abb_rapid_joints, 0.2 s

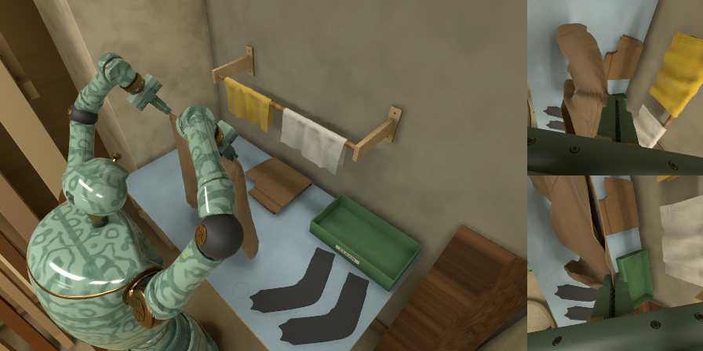R joints 158 27 -106 94 -93 102 -59, 444 -99 541, 50 6 -86, 86 0 50, 4. L joints 136 52 -73 98 -119 130 -85, 433 246 554, 49 -21 -84, 86 1 50, 2. Torso joints 350. Base. Camera 29 -680 1158, 48 52 -70, 72 -70 -2
T_ROB_R: MoveAbsJ [157.6,26.6,-105.8,94.0,-92.5,101.8,-58.9], vmax, fine, tool0;
T_ROB_R: g_MoveTo 3.6;
T_ROB_L: MoveAbsJ [135.6,51.9,-73.2,98.4,-119.3,129.8,-84.7], vmax, fine, tool0;
T_ROB_L: g_MoveTo 2.4;
Set_torso [350.4];
Set_base [0.0,0.0,0.0];

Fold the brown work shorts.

T_ROB_R: MoveAbsJ [157.7,26.6,-105.8,93.9,-92.6,102.0,-59.0], vmax, fine, tool0;
T_ROB_R: g_MoveTo 5.5;
T_ROB_L: MoveAbsJ [135.7,51.9,-73.3,98.4,-119.3,129.9,-84.8], vmax, fine, tool0;
T_ROB_L: g_MoveTo 5.3;
Set_base [0.1,0.0,0.0];
